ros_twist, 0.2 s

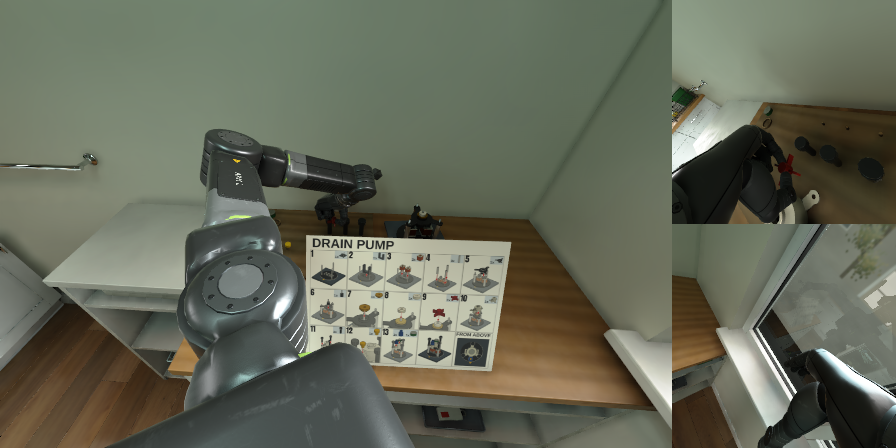R 442 -211 1308, 0 0 -100, 100 0 0, 96, tips 15 -12 123, 21 106 124, 4 106 125, -13 107 122, -28 104 102. L 286 659 942, 0 0 -100, 42 -91 0, 4, tips 18 -33 107, 18 -58 108, 6 -45 64, -10 -42 57, -22 -41 52. Base. Head 65 41. Camera 26 79 1486, 32 69 -65, 91 -42 0

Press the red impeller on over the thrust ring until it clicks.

right_twist: {linear: {x: 0.003, y: 0.000, z: -0.001}, angular: {x: 0.00, y: 0.00, z: 0.00}}
right_gripper: {position: 0.096}
right_thumb: {thumb_x: 0.000, thumb_y: 0.000, thumb_z: 0.000}
right_index: {index_x: 0.000, index_y: 0.000, index_z: 0.000}
right_middle: {middle_x: 0.000, middle_y: 0.000, middle_z: 0.000}
right_ring: {ring_x: 0.000, ring_y: 0.000, ring_z: 0.000}
right_little: {little_x: 0.000, little_y: 0.000, little_z: 0.000}
left_twist: {linear: {x: 0.225, y: -0.053, z: 0.042}, angular: {x: 0.03, y: -0.01, z: -0.41}}
left_gripper: {position: 0.000}
left_thumb: {thumb_x: 0.000, thumb_y: 0.000, thumb_z: 0.000}
left_index: {index_x: 0.000, index_y: 0.000, index_z: 0.000}
left_middle: {middle_x: 0.000, middle_y: 0.000, middle_z: 0.000}
left_ring: {ring_x: 0.000, ring_y: 0.000, ring_z: 0.000}
left_little: {little_x: 0.000, little_y: 0.000, little_z: 0.000}
cmd_vel: {linear: {x: 0.000, y: 0.000}, angular: {z: 0.00}}
head: {pan: 0.00, tilt: 0.00}
